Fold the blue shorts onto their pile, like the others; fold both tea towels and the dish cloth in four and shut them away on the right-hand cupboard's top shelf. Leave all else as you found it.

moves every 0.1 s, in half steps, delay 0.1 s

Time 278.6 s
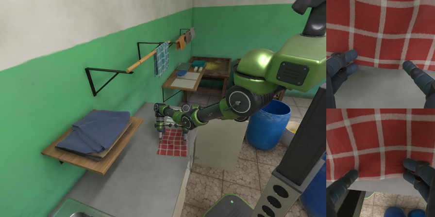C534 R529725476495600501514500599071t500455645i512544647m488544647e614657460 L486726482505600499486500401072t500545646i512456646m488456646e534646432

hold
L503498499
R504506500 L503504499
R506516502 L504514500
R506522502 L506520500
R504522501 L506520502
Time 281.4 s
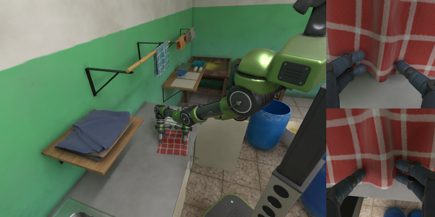C534 R529730476495600501514499599049t500466645i512533646m488531645e613656461 L486730483505600500486501401050t500535645i512467646m488469645e533642435

Rm500510502 Li500495501m500491502
Rt500499500i500502501m500506502 Lt500501500i500499500m500495501
Rt500505500i500496500m500498501 Lt500495499i500504499m500503500
Rt500515498i500489498m500490499 Lt500485497i500511498m500510499
Rt500523495i500483496m500483497 Lt500477495i500517497m500517498
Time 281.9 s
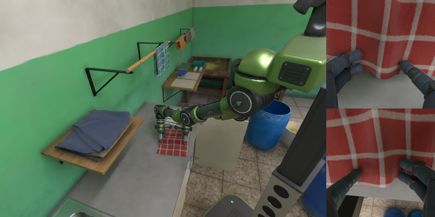C534 R529730476495600502514499599058t500461646i512537647m488535646e613656461 L486730483505600500486501401059t500540645i512463647m488465646e532642435

Rt500521494i500483496m500482496 Lt500477494i500518496m500518497
Rt500513497i500488498m500486498 Lt500485497i500514498m500515499
Rt500504500i500494500m500493500 Lt500495500i500507500m500508500
Rt500498502i500498501m500498502 Lt500502503i500502502m500503502
Rt500496503i500502502m500502503 Lt500505503i500498502m500498502
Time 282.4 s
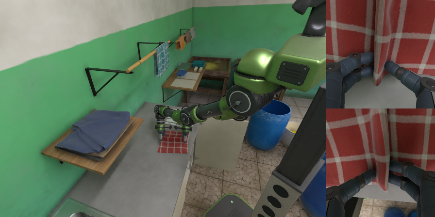C534 R529731477495600501514500599016t500484641i512518643m488517643e613657461 L486730483505600500486500401014t500514640i512483643m488484643e533642435

Rt500491503i500507502m500508503 Lt500510503i500492502m500492503
Rt500488503i500511502m500513503 Lt500514503i500488502m500486503
Rt500488502i500511502m500514503 L504502495500500500500t500514503i500487502m500485503
Rt500490502i500510502m500515503 Lt500513502i500488501m500485502
Rt500492501i500509501m500513502 Lt500510502i500491501m500488502
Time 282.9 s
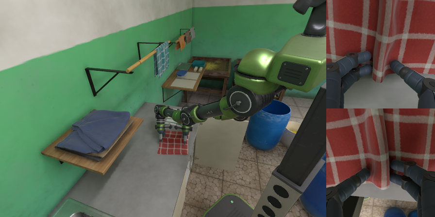C534 R529730476495600501514500599034t500473645i512525646m488522645e613656461 L486730483505600500486500401033t500526644i512475646m488477645e533642435

Ri500507501m500512502 Lt500508501i500493500m500490501
Rt500499500i500502501m500507502 Lt500503501i500498500m500495501
Rt500506499i500496500m500498501 Lt500495499i500505499m500503500
Rt500516496i500488498m500490499 Lt500484496i500513497m500512498
Rt500524492i500482495m500483496 Lt500476493i500519496m500519496
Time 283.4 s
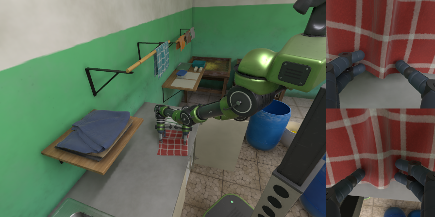C534 R529730476495600501514500599046t500467646i512531647m488529646e613656461 L486730483505600500486500401048t500532645i512467646m488468646e533642435

Rt500521493i500482495m500482496 Lt500478493i500517496m500518496
Rt500510497i500490498m500489498 Lt500488497i500511498m500512498
Rt500500502i500497501m500497501 Lt500498501i500504500m500504501
Rt500496504i500501502m500501502 Lt500504504i500500502m500500503
Rt500495504i500502502m500502503 Lt500505504i500498503m500498503
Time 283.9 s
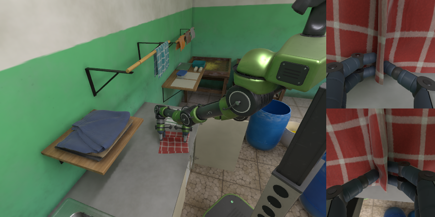C534 R529731477495600501514500599007t500489640i512514643m488513643e613657461 L486731483505600500486500401005t500509639i512487643m488487642e533642434

Rt500495503i500503502m500504503 Lt500506503i500497502m500497502
Rt500492503i500506502m500508503 Lt500509503i500493502m500492503
Rt500489503i500509502m500512503 Lt500513503i500490502m500488503
Rt500489502i500510501m500512502 Lt500513503i500490502m500488503
Rt500490501i500510501m500513502 Lt500513502i500491501m500488502
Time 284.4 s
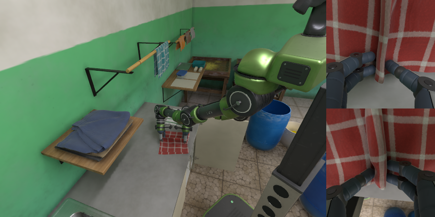C534 R529730476495600501514500599019t500481644i512518645m488516645e613656461 L486730483505600500486500401017t500517644i512481646m488484645e533642435

Rt500492501i500508501m500512502 Lt500510502i500493501m500489502
Rt500494501i500506501m500510502 Lt500509501i500494500m500490501
Rt500498501i500503501m500506502 Lt500504501i500499500m500495501
Rt500505499i500497500m500499501 Lt500495499i500505499m500503500
Rt500515495i500489497m500490498 Lt500485496i500513497m500512498
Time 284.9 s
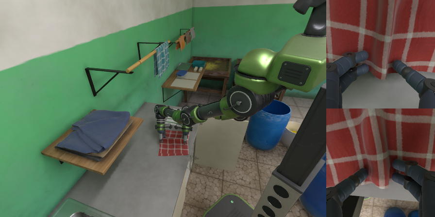C534 R529730476495600501514500599038t500471646i512527646m488525645e613656461 L487730483505600500486500401039t500528645i512472647m488474646e533642435

Rt500524491i500482495m500484496 Lt500477492i500519495m500518496
Rt500521492i500483495m500483496 Lt500480492i500516495m500517495
Rt500511496i500489497m500490498 Lt500489497i500510498m500511498
Rt500501501i500496500m500496500 Lt500499502i500503501m500503501
Rt500498503i500500501m500500501 Lt500501503i500500502m500500502
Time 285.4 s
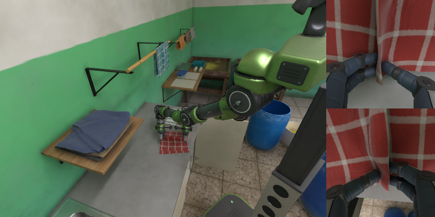C534 R529731477495600501514500599003t500492638i512512643m488511642e613657461 L487731483505600500486500401002t500508639i512489642m488489642e533642435

Rt500492505i500505503m500505503 Lt500507504i500495502m500495502
Rt500487506i500508503m500509504 Lt500512505i500491503m500491503
Rt500487505i500509503m500510504 Lt500513504i500490502m500490503
Rt500488504i500508502m500511503 Lt500512503i500491502m500489503
Rt500491502i500507502m500511503 Lt500511502i500493501m500490502
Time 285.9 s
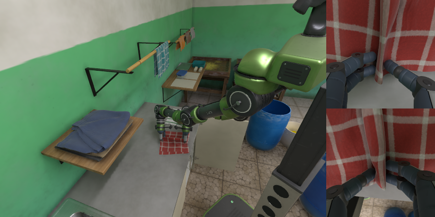C534 R529730476495600501514500599013t500485644i512515645m488513644e613656461 L487730483505600500486500401012t500514643i512485645m488486644e533642435

Ri500506501m500511502 Lt500509502i500495501m500492502
Rt500498501i500502501m500506502 Lt500505502i500498501m500495502
Rt500506498i500497499m500499500 Lt500496499i500504499m500502500
Rt500515495i500489497m500490498 Lt500485495i500512496m500510497
Rt500523491i500483494m500484495 Lt500477490i500518493m500517494
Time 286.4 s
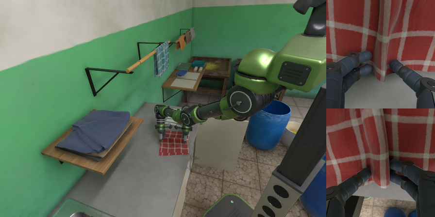C534 R529730476495600501514500599027t500477646i512521647m488520646e613656461 L487730483505600500486500401027t500523645i512478647m488479646e533642435

Rt500519491i500484494m500485495 Lt500480491i500516494m500516495
Rt500511496i500490497m500490498 Lt500489496i500510497m500510498
Rt500502500i500496499m500497500 Lt500497500i500504500m500504500
Rt500499502i500499501m500500501 Lt500500502i500501501m500501501
Rt500498502i500500501m500500501 Lt500502502i500499501m500499501
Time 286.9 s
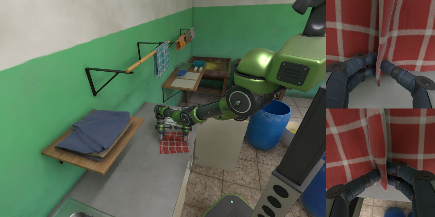C534 R529730477495600501514500599001t500492641i512510644m488510643e613657461 L487730483505600500486500401001t500508640i512490643m488490643e533642434

Rt500497502i500501501m500501501 Lt500503502i500499501m500499501
Rt500493504i500503502m500504503 Li500499501m500499502
Rt500497504i500499502m500501503 Lt500496499i500504499m500504500
Lt500488494i500510496m500510497
Rt500502501i500498501m500499502 Lt500485493i500513495m500512496
Rt500504500i500496500m500498501 Lm500512495
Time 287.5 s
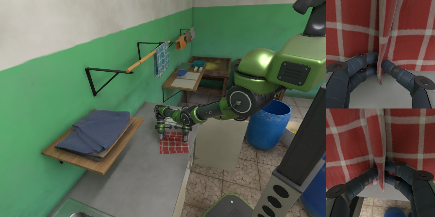C534 R529730477495600501514500599006t500488645i512511646m488510645e613656461 L487730483505600500486500401002t500509642i512490644m488490644e533642435

Rt500505500i500496500m500497501 Lt500485493
Ri500495500m500497501 Li500512495
Rt500500499i500495500m500499501
Rt500500499i500494499m500501500
Ri500493499 Lm500512495
Ri500494499
Rt500506498i500495498m500497499
Rt500515493i500490494m500490496
Rt500522488i500484491m500484493
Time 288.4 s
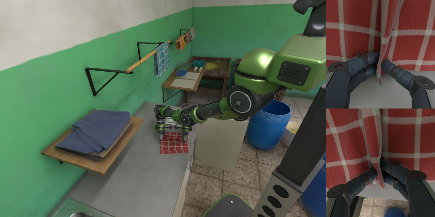C534 R529730477495600501515500599001t500488645i512505647m488508646e613656461 L487730483505600500486500401001t500509642i512491644m488491644e533642435

Rt500523487i500482490m500484492
Ri500482491
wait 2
L502502494i500511495m500512496
L503502493t500492497i500506498m500507498
L502502490t500501501i500499501m500499501
L502502488t500509503i500493502m500494502
L502502488t500510503i500492502m500493502
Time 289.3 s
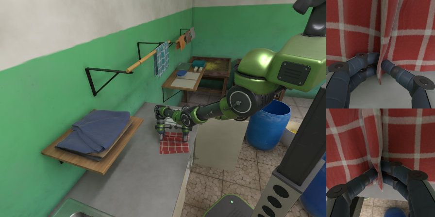C534 R529730476495600501514500599001t500488645i512505646m488507645e613656461 L487730482505600500486500401001t500509642i512491645m488490644e533643434

L502504490t500512503i500490502m500491503
L504504491t500510503i500491502m500491503
L503504493t500511502i500491501m500490502
L504506491t500510502i500493501m500490502
Lt500510502i500493500m500489502
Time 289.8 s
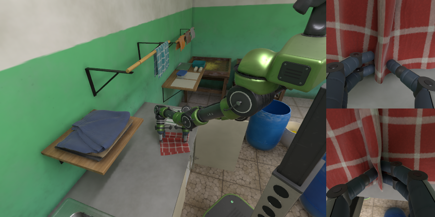C534 R529730476495600501514500599000t500488645i512505646m488507645e613656461 L486730481505600500486500401020t500519645i512481647m488483646e534645432

L503506493t500508501m500490502
L503508493t500509501i500494500m500490502
L502508490i500499500m500491501
Lt500507501m500490501
L504508491i500502500
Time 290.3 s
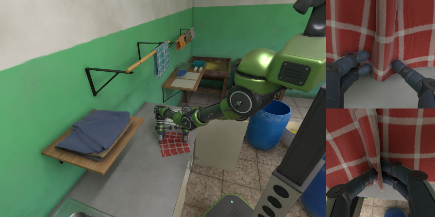C534 R529730476495600501514500599000t500488645i512505646m488507645e613656461 L486729480505600500486500401035t500527646i512473647m488477647e534646431

L504508491t500505500m500494501
Lt500502500m500498501
L502508490t500501500i500498500m500500501
Lm500501500
L502506490
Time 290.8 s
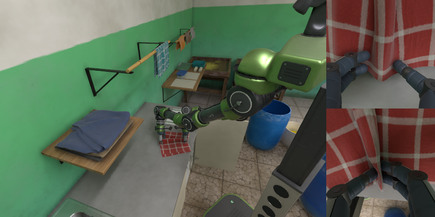C534 R529730476495600501514500599000t500488645i512505646m488507645e613656461 L486730479505600500486501401038t500529645i512475647m488472646e535647430

hold
L503506493i500499500
Lm500500501
Lt500502501
Lt500503501
Lt500505501i500497500m500499501
L503508493498498499500i500498500m500498501
L504508491498496499500t500507501i500497500m500496501
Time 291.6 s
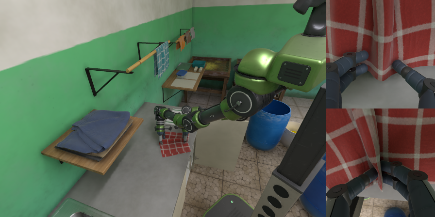C534 R529730476495600501514500599000t500488645i512505646m488507645e613656461 L486729478505600500486501401039t500528645i512472647m488472646e535648429

L504508491498494499500t500507501
L504508489500494500500t500509500i500497500m500495501
L504508489500494500500t500509500m500494501
L504508489498494499500t500509500i500497500m500493501
L504506491498494499500t500508500i500497500m500493501
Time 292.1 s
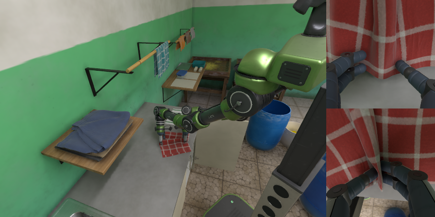C534 R529730476495600501514500599000t500488645i512505646m488507645e613656461 L486730478505600500489501401048t500534645i512469647m488469646e535649428

L505506491498494499500t500508500i500496500m500492501
L505506491498494499500
L505506491498494499500t500505500i500496500m500491501
L505506491498494499500
L505506491498494499500t500504500i500497499m500491500
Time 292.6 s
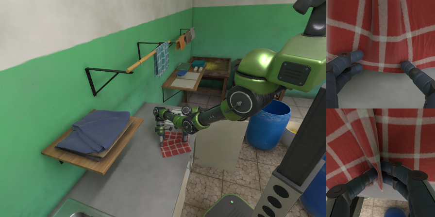C534 R529730476495600501514500599000t500488645i512505646m488507645e613656461 L486730476505600500494501400061t500542645i512464647m488464646e535649427

L505506493498494499500i500497500m500491501
L505506493498494499500i500496500m500491501
L505506493498494499500m500491501
L505506493498494499500t500502500i500497500m500490500
L505506493498494499500m500491501
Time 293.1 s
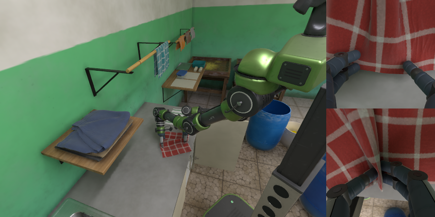C534 R529730476495600501514500599000t500488645i512505646m488507645e613656461 L487730475505600501498501400069t500545645i512460647m488458646e535650426

L507506494498494499500
Lt500501501i500499500
Lt500500501i500501500m500497501
Lt500494500i500505500m500504500
Lt500489499i500508500m500509500
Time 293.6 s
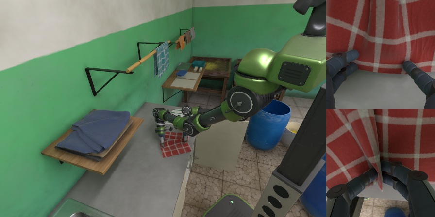C534 R529730476495600501514500599000t500488645i512505646m488507645e613656461 L487730474505600501501501400072t500545646i512458647m488455646e536651425

Lt500485498i500511499m500513500
Lt500489499
Li500507499m500510500
Lt500497500i500505500m500508500
Lt500499500
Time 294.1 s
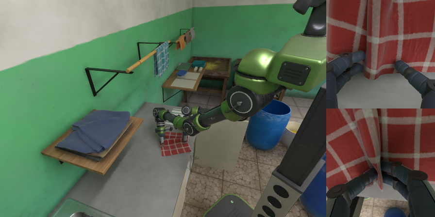C534 R529730476495600501514500599000t500488645i512505646m488507645e613656461 L487730475505600501501501400048t500531644i512468646m488464646e535651426

hold
Lm500503501
Lt500500501
hold
Lt500501501
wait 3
Lt500497499i500503500m500504500
L502504494500500500500t500491498i500507499m500508499
Lt500484495i500513497m500514498
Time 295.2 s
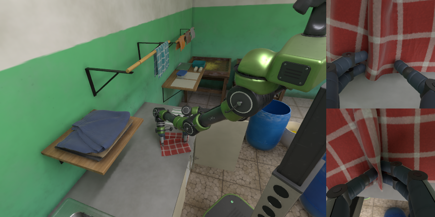C534 R529730476495600501514500599000t500488645i512505646m488507645e613656461 L487730475505600501501501400043t500530645i512472646m488469646e535651426

L503504497t500479492i500517495m500518496
Lt500482494i500515496m500517497
L503502499500500500500t500490497i500510498m500511498
L503498499503500499500t500499502i500503501m500503501
Lt500503504i500500502m500500502
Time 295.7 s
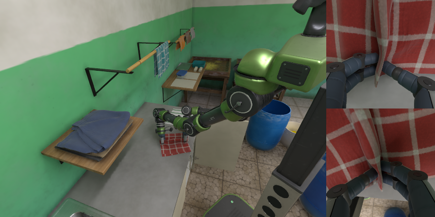C534 R529730476495600501514500599000t500488645i512505646m488507645e613657461 L487731474505600501502501400003t500508638i512489642m488487642e536651425

Lt500505504i500497502m500497502
L501500498502500501500t500508504i500493503m500494503
Lt500510504i500491503m500492503
Lt500508503i500494502m500494503
Lt500507503m500495502
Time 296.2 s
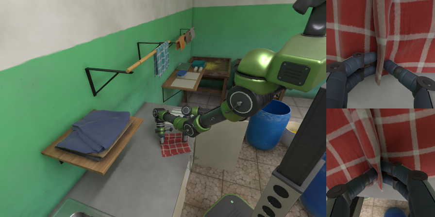C534 R529730476495600501514500599000t500488645i512505646m488507645e613656461 L487730474505600503501503400012t500514643i512485645m488486645e536652424

L503504497502500501500t500503503i500501501m500499502
Lt500496499i500505498m500503499
Lt500487495i500513496m500511497
Lt500479490i500518493m500518493
Rt500522488 L503504499503500499500
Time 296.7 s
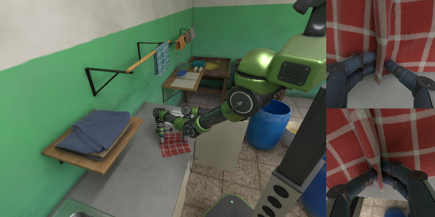C534 R529730476495600501514500599000t500488645i512505646m488507645e613656461 L487730474505600504501504400013t500515644i512485646m488484646e536653424

Lt500488495i500510497m500510497
Lt500487494i500511496m500511496
hold
Lt500486493i500512495m500512495
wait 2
L502502501504498501500t500487494i500510496m500511496
L501502503508498501500t500495499i500504499m500505499
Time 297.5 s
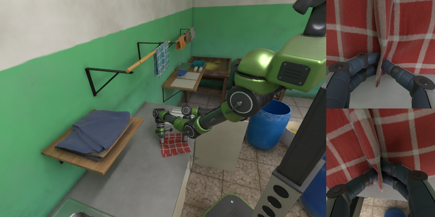C534 R529730476495600501514500599000t500488645i512505646m488507645e613656461 L487730474505600505501505400000t500508642i512492644m488490644e537653423

L502502507508502501500t500504503i500496502m500497502
L502504511504506501500t500509503i500492502m500493502
L501504513500508500500t500510503i500491502m500492502
L502506511498506499500t500512503i500492501m500491502
L503506510498506499500t500512503m500492502
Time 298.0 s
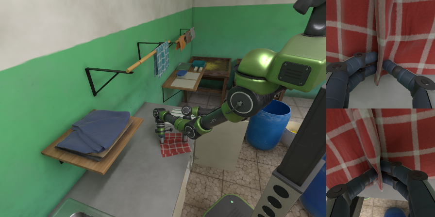C534 R529730476495600501514500599000t500488645i512505646m488507645e613656461 L487730476504600508499508400010t500513644i512486646m488486646e537654423

L503508508497506501500t500513503i500496500m500492501
Rm500485493 L502508505t500512503i500498500m500493501
L502510505498506499500t500513502i500497500m500493500
L502510505500506500500t500513502
L502510505500506500500t500514502i500496500m500494500
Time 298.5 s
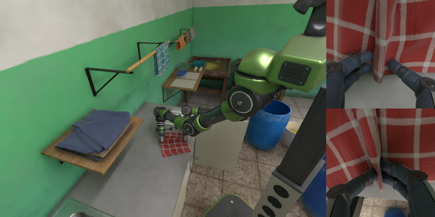C534 R529730476495600501514500599000t500488645i512505646m488507645e613656461 L487729478504600506496506400025t500520645i512480647m488477647e536651426

L503510503500506500500t500512502m500499500
L503510503500506500500t500513502i500496500
L503510503500506500500
L503510503500506500500t500512502i500496500m500499500
L503510503t500510501
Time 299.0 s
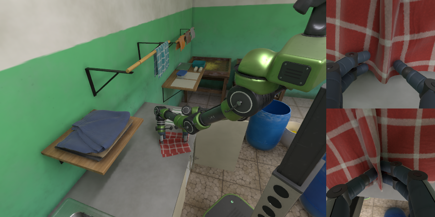C534 R529730476495600501514500599000t500488645i512505646m488507645e613656461 L487729480504600505491505401039t500530645i512475647m488473647e536650428

L503510503501506498500t500511501i500496500m500497500
L503510503
L504510501501506498500t500509501i500496500m500496500
L506510502500506500500
L505510504502506501500t500508501i500496500m500496500
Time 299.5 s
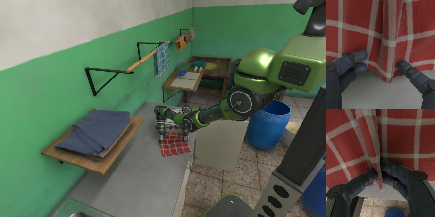C534 R529730476495600501514500599000t500488645i512505646m488507645e613656461 L487729481505600503488504401048t500536646i512471647m488471647e535648430

L505510504502506501500t500506501
L503510503t500506500i500496499m500495499
Li500497500m500495499
L501510496503500499500t500505500i500496500m500493499
L503510493503498499500m500496500
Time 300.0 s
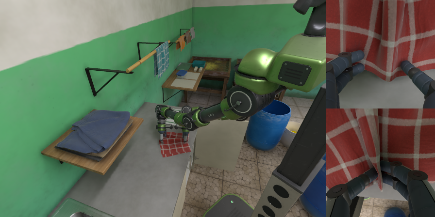C534 R529730476495600501514500599000t500488645i512505646m488507645e613656461 L488729483504600502484503401058t500541646i512466647m488466647e535647431

L502508490t500505500i500496500m500497500
L502508490503498499500t500504501
L504508491503496499500t500506501i500496500m500497501
L504508491t500505501
L504510491503496499500t500506500i500496500m500496500
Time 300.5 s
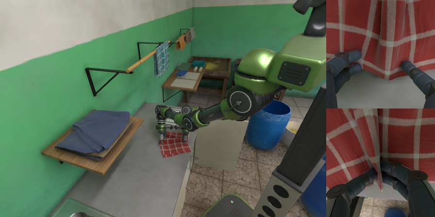C534 R529730476495600501514500599000t500488645i512505646m488507645e613656461 L488730482504600502486503401064t500543645i512462647m488462646e536647430

L504510491501496498500
L504510491501496498500t500507500i500496500m500496500
L504510491503496499500m500496500
L504508491503496499500t500508500i500496500m500494500
L504508489503496499500m500494500
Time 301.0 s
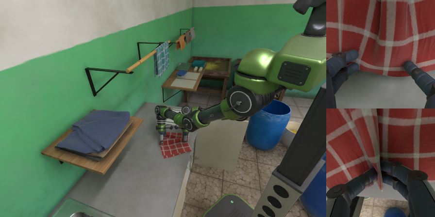C534 R529730476495600501514500599000t500488645i512505646m488507645e613656461 L488730481504600502489502401073t500546645i512456647m488457647e535648430

Lm500495500
L503508493503498499500m500496500
L504508495t500503500
L504508495t500497500i500503500m500502500
Lt500491500i500506500m500508500
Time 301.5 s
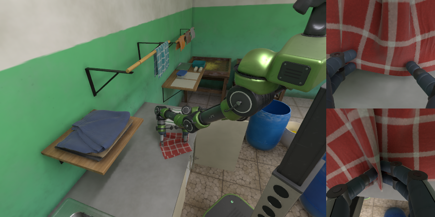C534 R529730476495600501514500599000t500488645i512505646m488507645e613656461 L488730480504600502491502400080t500550645i512454647m488452647e536649429

Lt500485500i500510500m500512500
Lt500485500i500510500m500512500
Lt500490500
Lt500493500i500506500m500507500
Li500504499m500506500
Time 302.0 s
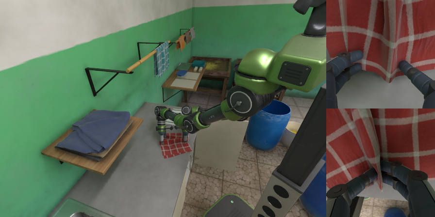C534 R529730476495600501514500599000t500488645i512505646m488507645e613656461 L488730479504600502491503400057t500537645i512465647m488462646e536649429

hold
L503508499500500500500i500502500
L503508499498500499500
L503506499496500500500t500499500
L503506497t500503501i500496501m500498501
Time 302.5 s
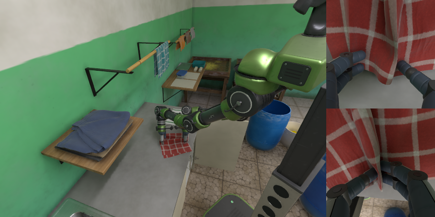C534 R529730476495600501514500599000t500488645i512505646m488507645e613656461 L488730480504600502491502400051t500535645i512468646m488466646e536649429

L504506495497498501500i500495500m500497501
L505508493498498499500t500513501i500485500m500487501
L505508493498496499500t500504501i500494500m500495501
L505508493t500513500i500486500m500486501
L505508491t500506500i500493500m500491501
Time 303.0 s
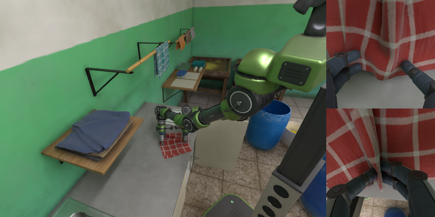C534 R529730476495600501514500599000t500488645i512505646m488507645e613656461 L488730479504600501492501400064t500541646i512460647m488462646e536648429

L505508491498498499500t500516499i500484499m500481500
Lt500509499i500491499m500487500
L507508494498496499500t500516498i500484498m500480498
L507506494t500512499i500489499
L507506494t500516498i500486498m500479498
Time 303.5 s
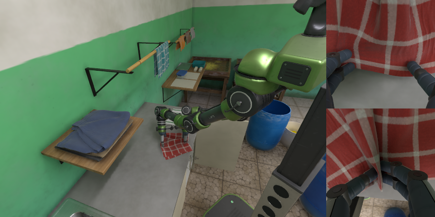C534 R529730476495600501514500599000t500488645i512505646m488507645e613656461 L488730478504600501494501400086t500552645i512447646m488451646e536649428

L505506493498498499500t500517498i500487498m500481498
L504506495m500485498
Li500493499m500485498
Lt500512498i500498500
Li500501501
Lt500505499i500503502m500493499
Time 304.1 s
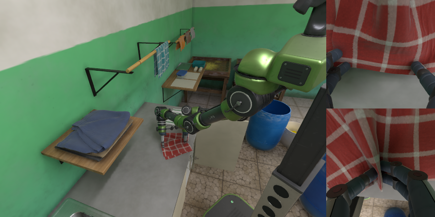C534 R529730476495600501514500599000t500488645i512505646m488507645e613656461 L489730478504600501496501400104t500559646i512434645m488443647e536650428

Lt500494500i500509502m500503500
Lt500486501i500515503m500510501
Lt500479500i500520502m500516500
Lt500484500i500514501m500514500
Li500512500m500512500
Lt500493498i500511499m500510499
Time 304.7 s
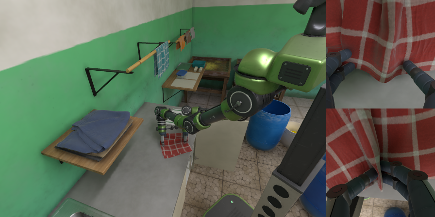C534 R529730476495600501514500599000t500488645i512505646m488507645e613656461 L489730478504600501496501400075t500542646i512448648m488453647e536650428

Lt500496499
Lm500507500
Lt500498500i500506500m500506500
hold
Lt500499500
